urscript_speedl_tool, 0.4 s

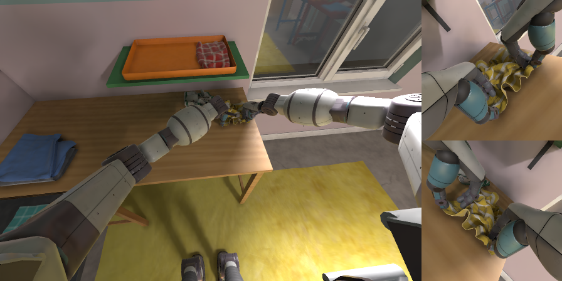R 224 729 685, -2 100 5, -40 -5 92, 0, tips 21 53 151, 28 70 154, 6 67 153. L 77 727 671, 1 100 3, -19 3 -98, 28, tips 22 -34 153, 30 -82 155, 6 -82 155. Base. Head -6 54. Camera 748, 0 81 58, 100 0 0

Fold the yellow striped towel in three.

speedl(in_tool([0.000, 0.000, 0.000, 0.00, 0.00, 0.00]), a=5) # right
rq_move(255) # right
set_thumb([0.000, 0.000, 0.000]) # right
set_index([0.000, 0.000, 0.000]) # right
set_middle([0.000, 0.000, 0.000]) # right
speedl(in_tool([0.001, -0.001, 0.001, -0.12, 0.00, 0.00]), a=5) # left
rq_move(190) # left
set_thumb([0.000, 0.000, 0.000]) # left
set_index([0.000, 0.000, 0.000]) # left
set_middle([0.000, 0.000, 0.000]) # left
set_base([0.000, 0.000, 0.000])
set_head([0.00, 0.00])
